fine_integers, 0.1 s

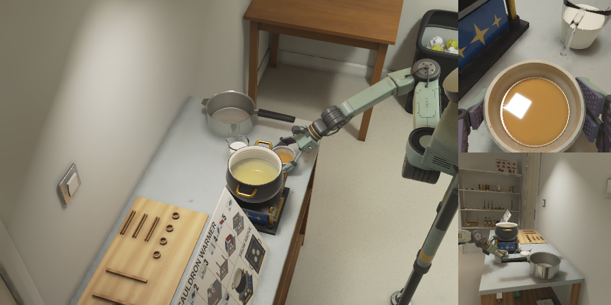R 695 65 44, 54 51 -67, 69 -73 0, 91. Base. Camera 147 1339 1506, 36 -59 -72, -86 -51 -1
69455,6531,4435,-24355,-9689,-10827,9108,0,0,0

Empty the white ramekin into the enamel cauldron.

69454,6532,7235,-24356,-9697,-10840,7991,-3,1,-1
